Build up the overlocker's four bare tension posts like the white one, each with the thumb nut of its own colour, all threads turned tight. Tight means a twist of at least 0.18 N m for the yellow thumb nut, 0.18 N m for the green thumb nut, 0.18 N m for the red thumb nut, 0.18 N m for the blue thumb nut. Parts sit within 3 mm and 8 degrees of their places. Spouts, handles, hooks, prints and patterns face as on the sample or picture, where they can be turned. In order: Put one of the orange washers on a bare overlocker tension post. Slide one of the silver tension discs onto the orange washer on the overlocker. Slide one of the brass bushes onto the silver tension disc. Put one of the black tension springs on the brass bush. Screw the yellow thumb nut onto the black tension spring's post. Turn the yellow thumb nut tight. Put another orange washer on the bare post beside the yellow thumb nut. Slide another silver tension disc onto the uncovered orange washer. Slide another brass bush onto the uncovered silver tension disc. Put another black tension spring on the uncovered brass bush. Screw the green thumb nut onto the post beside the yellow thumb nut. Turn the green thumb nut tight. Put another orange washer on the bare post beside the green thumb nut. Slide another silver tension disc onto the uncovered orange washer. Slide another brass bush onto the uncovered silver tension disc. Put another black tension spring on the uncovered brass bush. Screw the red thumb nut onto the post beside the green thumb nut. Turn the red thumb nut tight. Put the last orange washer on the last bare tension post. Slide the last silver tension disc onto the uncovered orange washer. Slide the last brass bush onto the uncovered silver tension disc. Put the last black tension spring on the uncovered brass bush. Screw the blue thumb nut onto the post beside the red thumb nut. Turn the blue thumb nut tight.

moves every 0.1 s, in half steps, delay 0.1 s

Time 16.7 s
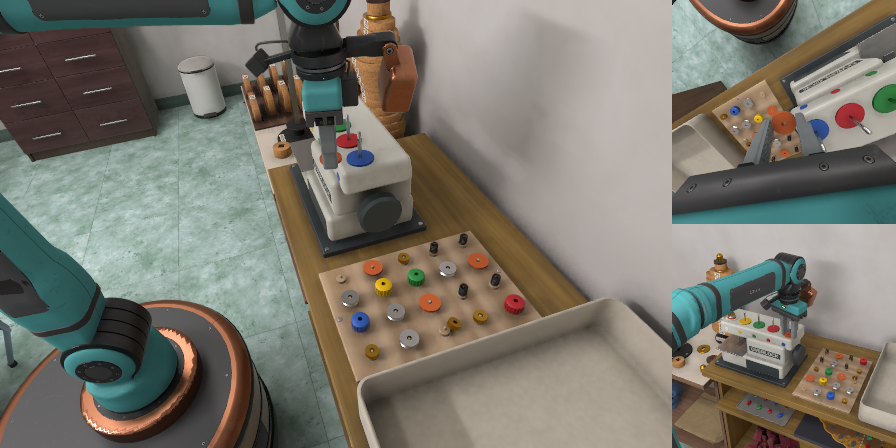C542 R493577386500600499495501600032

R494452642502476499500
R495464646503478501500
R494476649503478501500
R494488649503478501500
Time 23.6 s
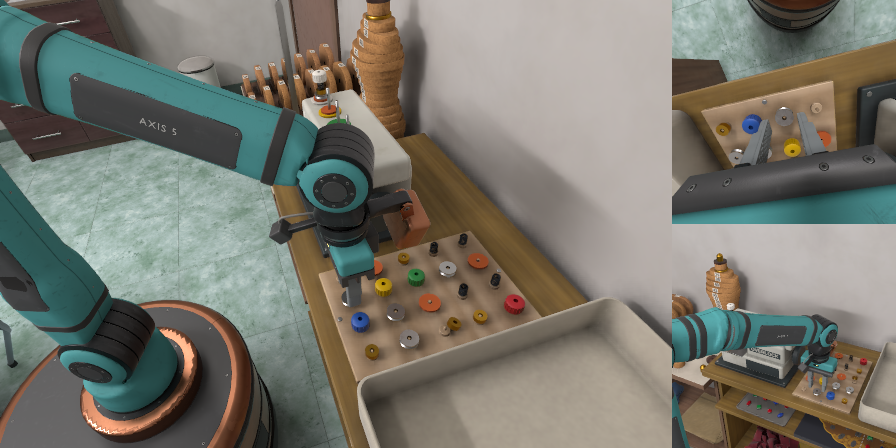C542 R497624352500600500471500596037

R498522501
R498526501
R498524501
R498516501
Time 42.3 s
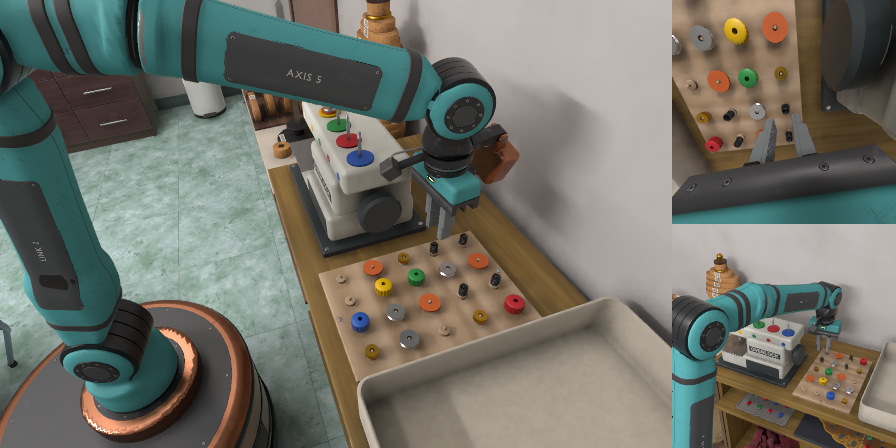C542 R535619376500600500461500592023

R496518501
R498504501
hold
hold
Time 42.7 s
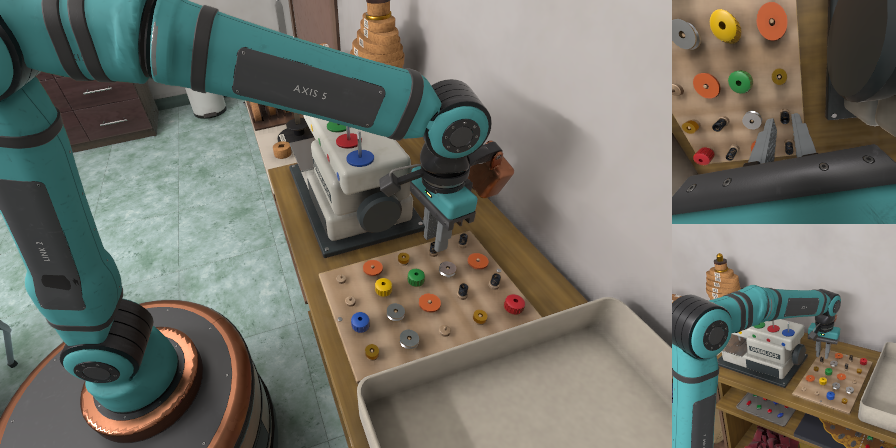C542 R535623376500600500461500592023

hold
hold
R497496503
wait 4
R498500501
R498506501
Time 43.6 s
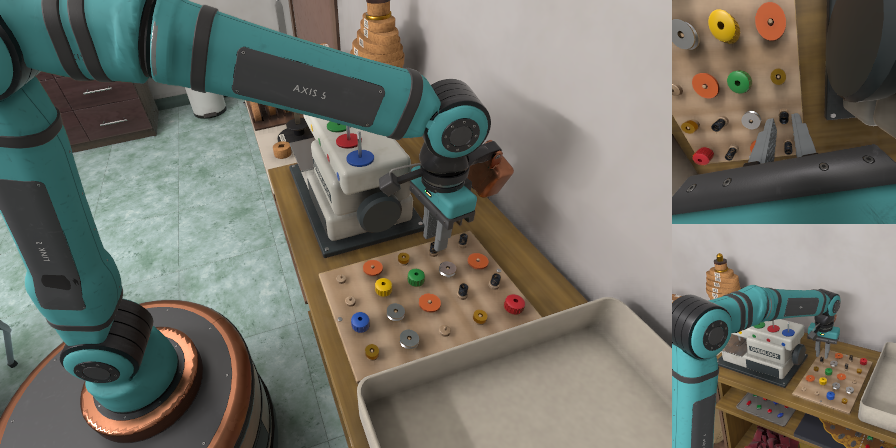C542 R535623376500600500461500592023

R498514501
R498522501
R498522501
R496516501
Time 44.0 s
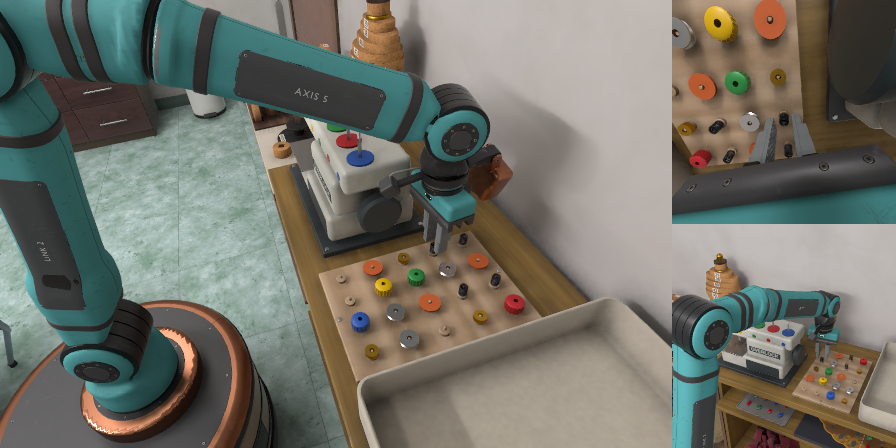C542 R535626376500600500461500592023

R496508501
hold
hold
R498498501500500500477
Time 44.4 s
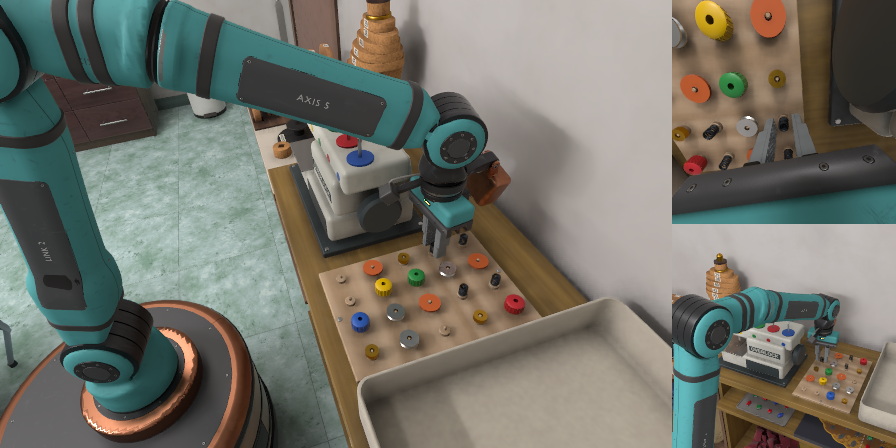C542 R535628376500600500461500592023

hold
hold
hold
R498494501
R498482501
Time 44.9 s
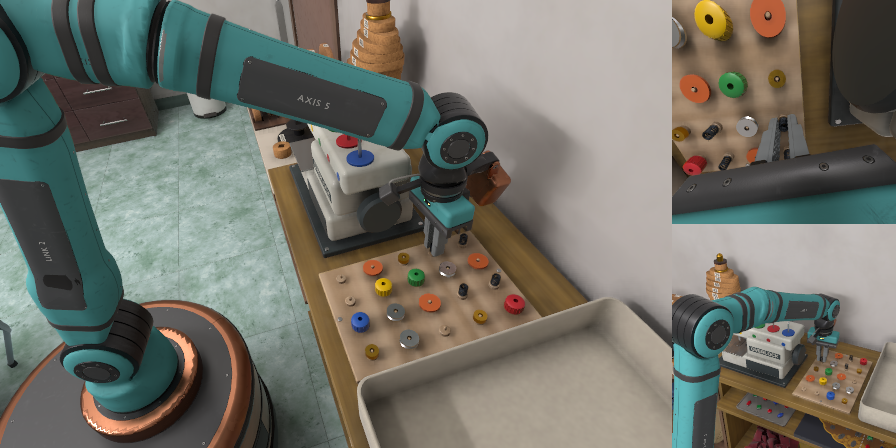C542 R535628376500600500461500592012

R497464499
R499432496
R501400496
R500374500
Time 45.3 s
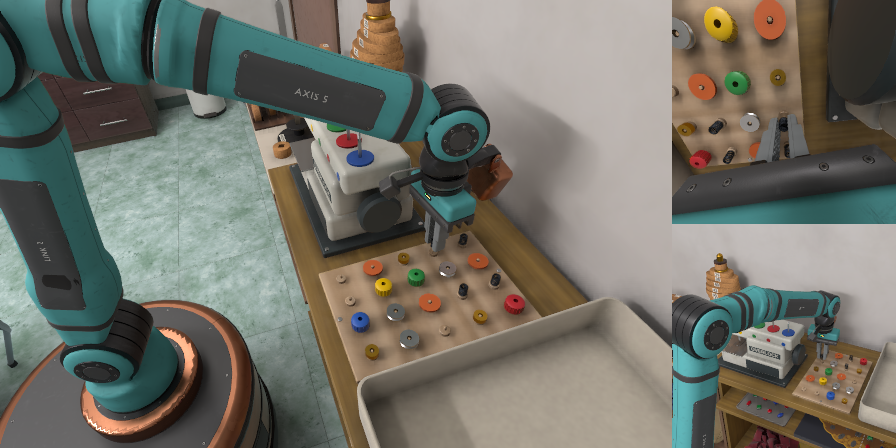C542 R535622376500600500461500592012

R495360508
R482356521
R471358536
R456368556
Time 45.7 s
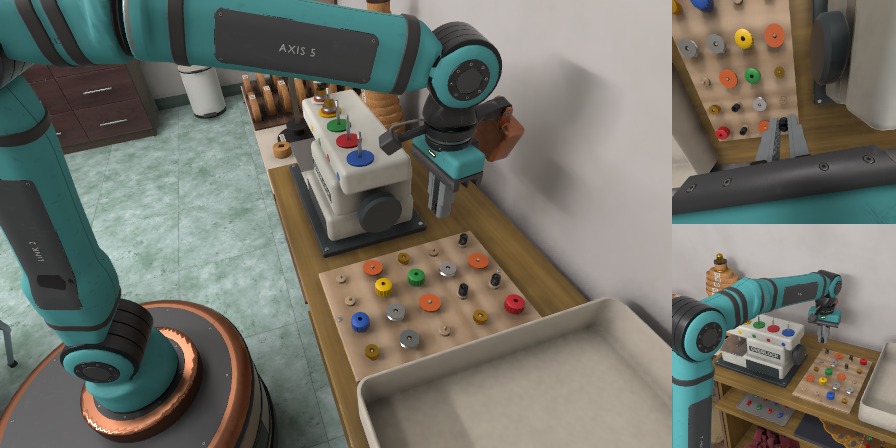C542 R534600378500600500461500592012

R447380570
R435396585
R428412596
R421428605500500500500
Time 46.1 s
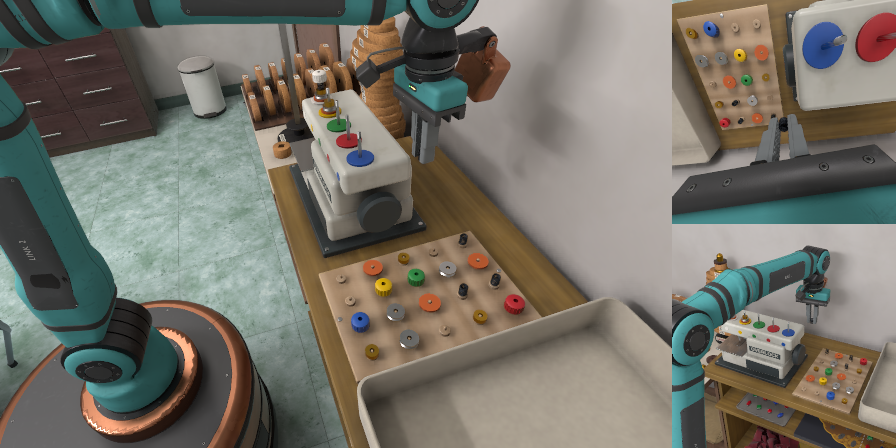C542 R526581389500600500461500592012

R417442611
R412454615
R411466617
R409476620
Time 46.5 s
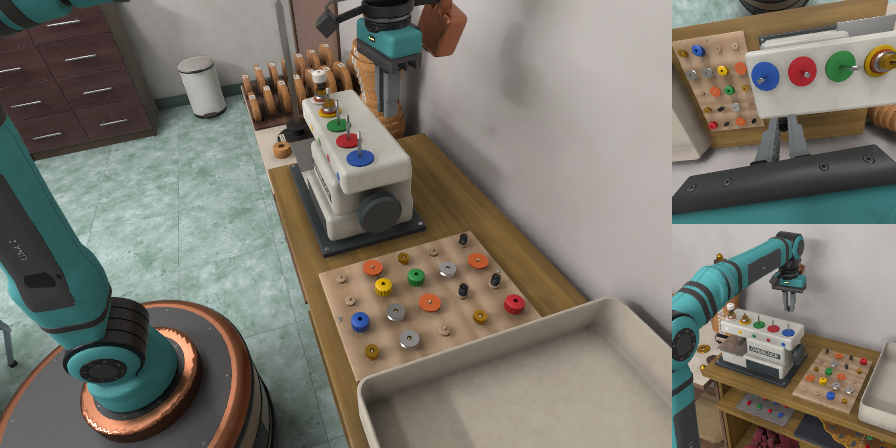C542 R513572407500600499461501592012

R411488619
R414498616
R420508608
R437516584
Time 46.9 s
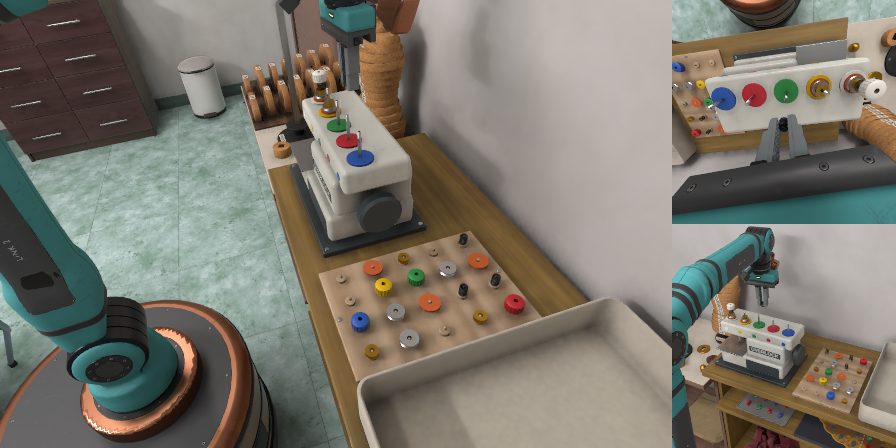C542 R499570425500600499461501592012

R455518557
R475514530
hold
hold
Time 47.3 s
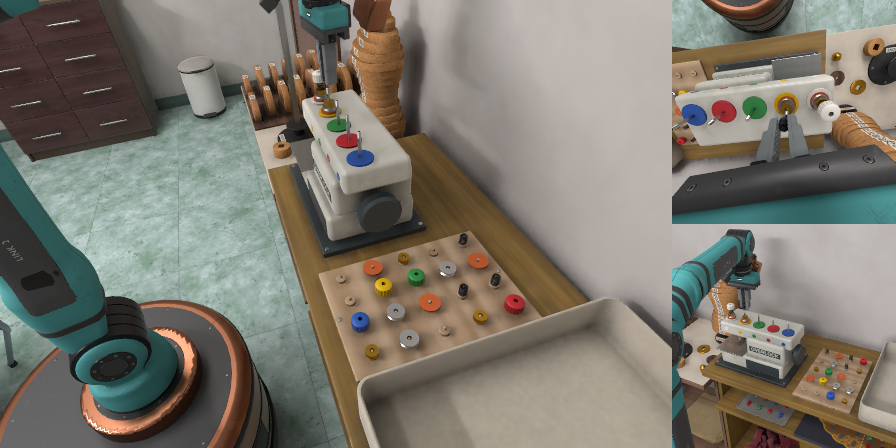C542 R492573435500600500461500592012

hold
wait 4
R499498496
hold
hold
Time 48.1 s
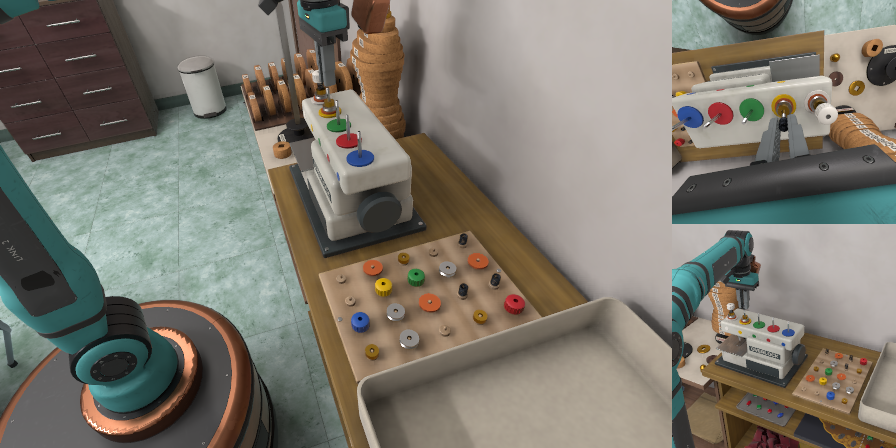C542 R492573435500600500461500592012

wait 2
R497502499
R497506499
R498510501
R498514501
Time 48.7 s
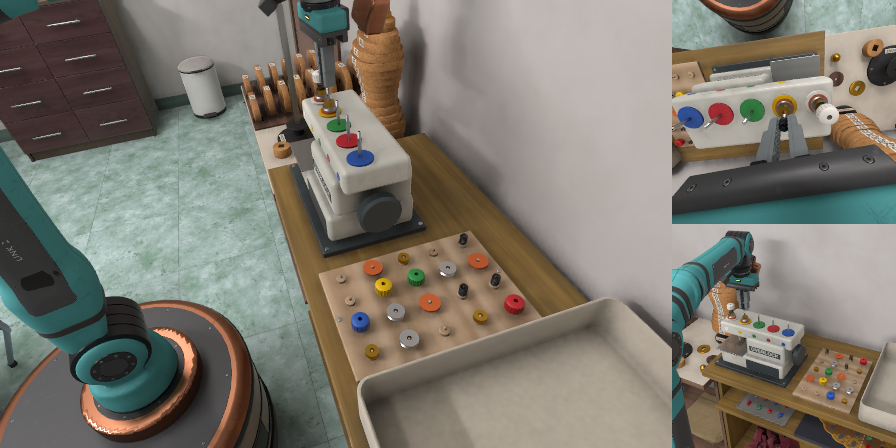C542 R492574435500600500461500592012

R497522499
R497530499
R497532499
R497526499
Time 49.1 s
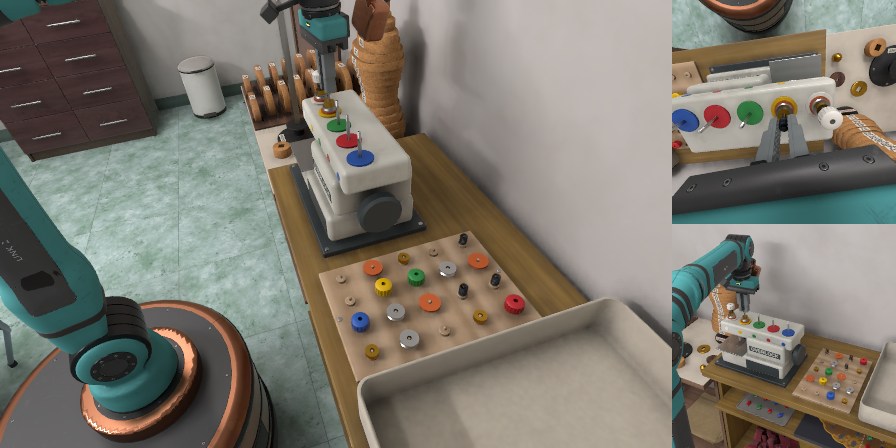C542 R491578435500600500461500592012

R499516498
R497508499500500500510
R499502498500500500509
hold
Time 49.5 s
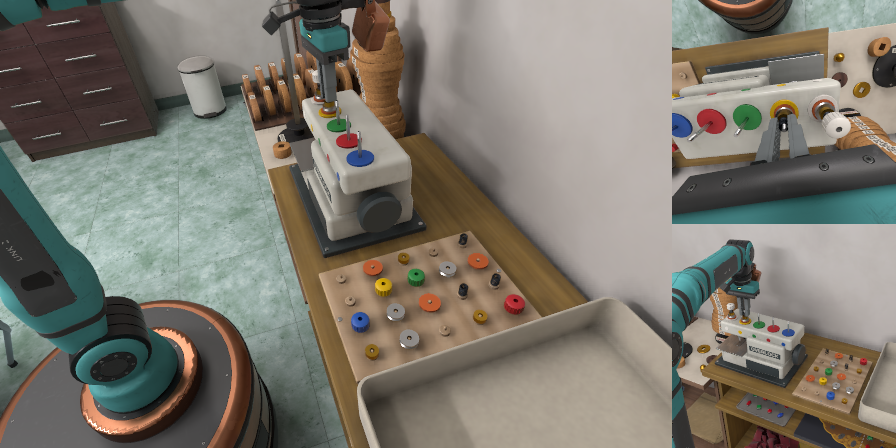C542 R492581435500600500461500592022

hold
R497498499
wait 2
R498486501
R499472498
R500452489
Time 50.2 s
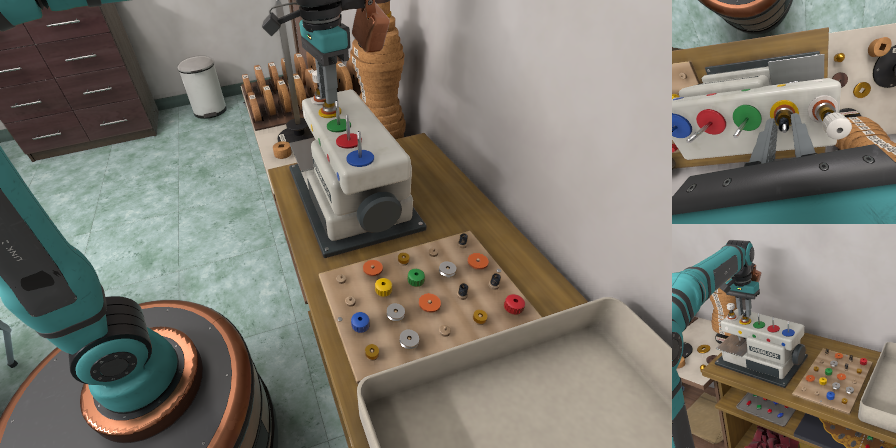C542 R492581435500600500461500592021

R505440473
R511438443
R519446410500500500514
R525460387
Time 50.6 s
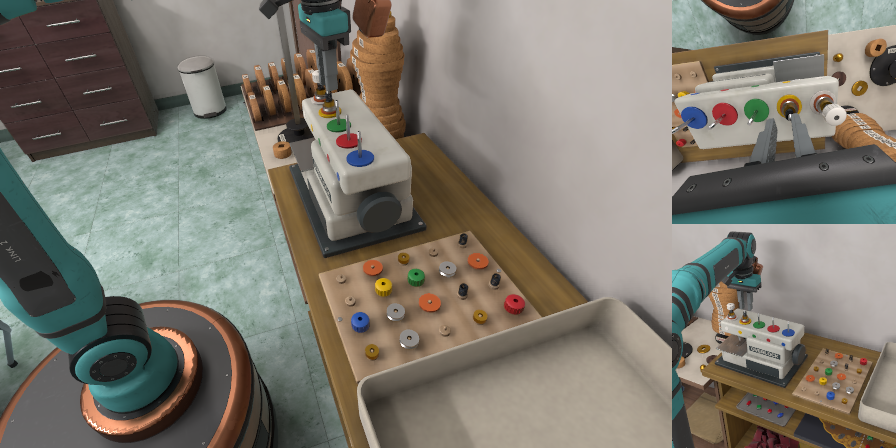C542 R493572430500600500461500592021

R528474373
R530486366
R531496363
R531506361
